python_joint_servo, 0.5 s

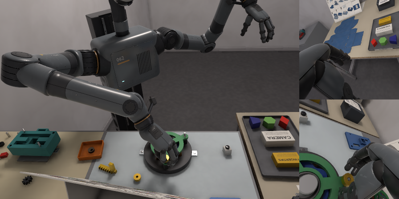R joints 109 77 -112 115 -106 42 -124, 533 -135 79, 1 -1 -100, 97 24 1, 37, tips 17 20 124, 26 73 124, 6 73 124, -13 40 66. L joints -1 63 56 123 80 -113 11, 370 504 281, 0 0 -100, -100 0 0, 96, tips 17 13 122, 29 -106 123, 6 -107 125, -18 -107 121. Torso joints 589. Base. Camera 935 -371 663, -72 37 -58, 53 84 -12
right.servo_j([1.907, 1.337, -1.946, 2.003, -1.844, 0.727, -2.161])
right.gripper.move(0.037)
right.move_thumb(0.017, 0.020, 0.124)
right.move_index(0.026, 0.073, 0.124)
right.move_middle(0.006, 0.073, 0.124)
right.move_ring(-0.013, 0.040, 0.066)
left.servo_j([-0.019, 1.108, 0.979, 2.151, 1.399, -1.976, 0.196])
left.gripper.move(0.096)
left.move_thumb(0.017, 0.013, 0.122)
left.move_index(0.029, -0.106, 0.123)
left.move_middle(0.006, -0.107, 0.125)
left.move_ring(-0.018, -0.107, 0.121)
torso.move(0.589)
base.move(0.000, 0.000, 0.000)

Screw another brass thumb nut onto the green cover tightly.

right.servo_j([1.856, 1.386, -1.949, 1.956, -1.654, 0.590, -2.558])
right.move_index(0.026, 0.074, 0.124)
right.move_middle(0.006, 0.073, 0.125)
left.servo_j([-0.019, 1.109, 0.978, 2.152, 1.399, -1.976, 0.197])
